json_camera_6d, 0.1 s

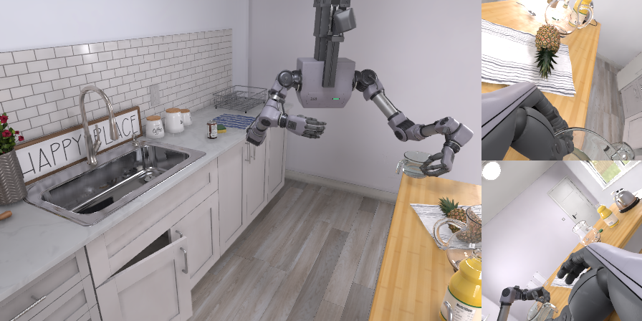R 339 -164 1487, 95 1 32, 29 40 -87, 60, tips 15 9 124, 24 84 125, 5 84 125, -14 85 122, -36 85 109. L 804 40 1500, -78 45 44, -3 -72 69, 0, tips 15 -33 124, 20 -46 124, 5 -49 123, -11 -50 122, -28 -48 109. Base. Camera 1668, 0 -91 -41
{"right": {"position": [0.339, -0.164, 1.487], "rotation": [0.133, -0.918, -0.374, 0.293, 0.397, -0.870], "gripper": 0.060, "thumb": [0.015, 0.009, 0.124], "index": [0.024, 0.084, 0.125], "middle": [0.005, 0.084, 0.125], "ring": [-0.014, 0.085, 0.122], "little": [-0.036, 0.085, 0.109]}, "left": {"position": [0.804, 0.040, 1.500], "rotation": [-0.625, -0.530, -0.573, -0.025, -0.720, 0.693], "gripper": 0.000, "thumb": [0.015, -0.033, 0.124], "index": [0.020, -0.046, 0.124], "middle": [0.005, -0.049, 0.123], "ring": [-0.011, -0.050, 0.122], "little": [-0.028, -0.048, 0.109]}, "base": [0.000, 0.000, 0.000]}

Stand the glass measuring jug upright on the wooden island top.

{"right": {"position": [0.339, -0.164, 1.486], "rotation": [0.133, -0.918, -0.374, 0.294, 0.397, -0.870], "gripper": 0.060, "thumb": [0.015, 0.009, 0.124], "index": [0.024, 0.084, 0.125], "middle": [0.005, 0.084, 0.125], "ring": [-0.014, 0.085, 0.122], "little": [-0.036, 0.084, 0.109]}, "left": {"position": [0.833, 0.052, 1.475], "rotation": [-0.631, -0.522, -0.573, -0.030, -0.722, 0.691], "gripper": 0.000, "thumb": [0.023, -0.058, 0.114], "index": [0.019, -0.036, 0.120], "middle": [0.005, -0.035, 0.113], "ring": [-0.010, -0.041, 0.117], "little": [-0.029, -0.049, 0.109]}, "base": [0.000, 0.000, 0.000]}
